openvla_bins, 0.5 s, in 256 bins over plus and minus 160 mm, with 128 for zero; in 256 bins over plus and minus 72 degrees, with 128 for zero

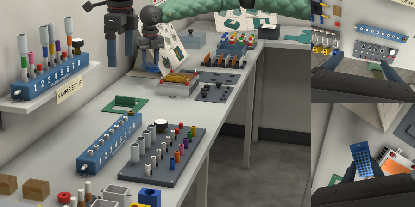R -22 -164 2189, 0 94 34, 91 -14 39, 41. L -92 -124 1378, 0 94 34, 31 -32 90, 110. Base. Camera 678, 0 -94 -34

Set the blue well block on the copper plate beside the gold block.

171 118 117 129 96 117 70 128 128 128 128 128 128 255 128 128 128
